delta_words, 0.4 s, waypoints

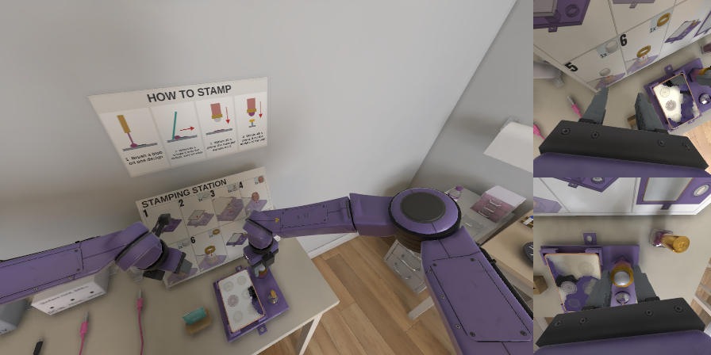R -17 627 326, -1 100 0, 81 1 59, 38. L -251 548 289, 6 95 31, 98 0 -20, 48. Base. Camera 1465, 0 62 79, 100 0 0

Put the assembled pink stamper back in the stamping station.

R down 3 cw 11 close 9 L down 1 away 1 tipaway 0 B500500500
